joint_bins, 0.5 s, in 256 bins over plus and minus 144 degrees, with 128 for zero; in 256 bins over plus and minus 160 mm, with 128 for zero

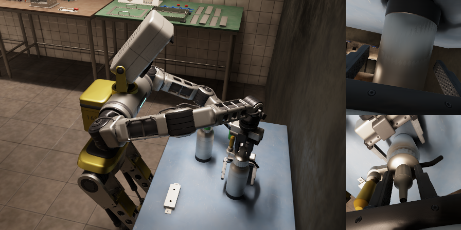R joints 116 9 -118 65 123 -82 158, 528 -50 233, 0 0 -100, 94 -35 0, 37. L joints 66 21 -82 61 138 -50 -85, 529 -48 80, -3 -91 -42, 100 -3 0, 108. Torso joints 356. Base. Camera 477 -1030 1050, -19 80 -57, 97 25 3

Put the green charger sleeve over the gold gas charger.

132 127 131 124 129 121 125 107 128 128 128 128 128 128 128 251 128 128 128 128
